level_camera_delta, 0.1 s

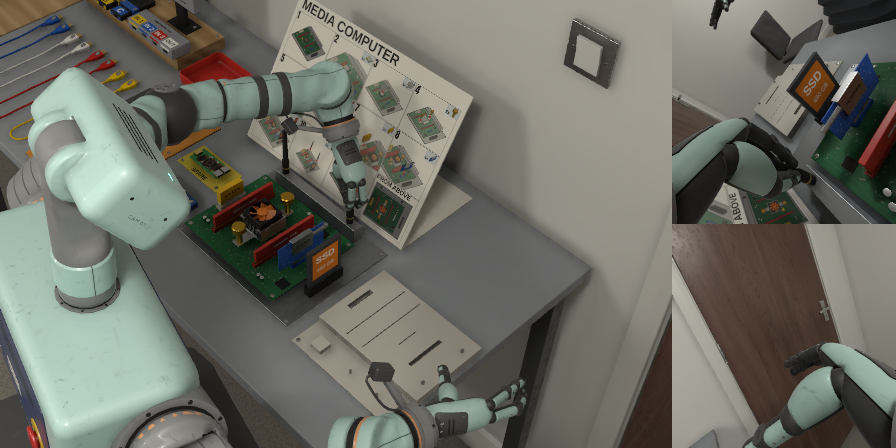R 194 1049 741, 35 35 87, 94 -11 -33, 81, tips 13 -10 103, 18 89 104, 3 90 105. L 34 1222 1234, 0 100 0, -48 0 88, 0, tips 13 -33 103, 18 -47 105, 3 -45 105. Base. Camera 1306, 1 72 69, 100 -1 0

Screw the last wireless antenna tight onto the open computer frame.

R500500499500500500500 L501500500501530500499t500498499i500502499m500500499 B500500500
